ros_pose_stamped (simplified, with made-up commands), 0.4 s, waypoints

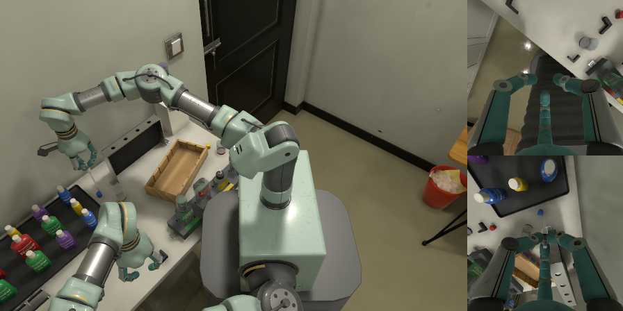R 617 -302 1065, 0 0 -100, 2 -100 0, 7, tips 0 -11 146, 10 5 146, -11 6 146. L 361 59 1089, 0 0 -100, 46 -89 0, 31, tips 0 23 146, 20 -12 146, -20 -12 146. Base. Camera 108 416 1958, 1 -64 -77, -100 0 -2
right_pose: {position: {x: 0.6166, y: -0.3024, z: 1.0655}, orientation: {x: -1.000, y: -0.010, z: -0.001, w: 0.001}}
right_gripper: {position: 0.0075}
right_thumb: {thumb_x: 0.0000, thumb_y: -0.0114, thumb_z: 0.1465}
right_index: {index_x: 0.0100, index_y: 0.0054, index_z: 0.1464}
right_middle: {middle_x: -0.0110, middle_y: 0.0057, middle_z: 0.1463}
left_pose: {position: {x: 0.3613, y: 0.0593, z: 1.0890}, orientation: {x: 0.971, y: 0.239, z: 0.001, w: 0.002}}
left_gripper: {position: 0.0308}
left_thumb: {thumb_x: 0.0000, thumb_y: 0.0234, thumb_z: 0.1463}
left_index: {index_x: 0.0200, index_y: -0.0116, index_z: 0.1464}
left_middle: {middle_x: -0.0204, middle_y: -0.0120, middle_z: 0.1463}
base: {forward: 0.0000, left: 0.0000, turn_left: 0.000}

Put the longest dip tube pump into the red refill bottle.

right_pose: {position: {x: 0.6091, y: -0.3186, z: 1.1917}, orientation: {x: -1.000, y: -0.004, z: 0.000, w: -0.007}}
right_gripper: {position: 0.0000}
right_thumb: {thumb_x: -0.0020, thumb_y: 0.0016, thumb_z: 0.1394}
right_index: {index_x: -0.0040, index_y: -0.0027, index_z: 0.1382}
right_middle: {middle_x: 0.0050, middle_y: -0.0052, middle_z: 0.1353}
left_pose: {position: {x: 0.3611, y: 0.0596, z: 1.0891}, orientation: {x: 0.971, y: 0.239, z: 0.002, w: 0.002}}
left_gripper: {position: 0.0305}
left_thumb: {thumb_x: 0.0000, thumb_y: 0.0228, thumb_z: 0.1462}
left_index: {index_x: 0.0198, index_y: -0.0116, index_z: 0.1464}
left_middle: {middle_x: -0.0198, middle_y: -0.0118, middle_z: 0.1463}
base: {forward: 0.0000, left: 0.0001, turn_left: 0.000}
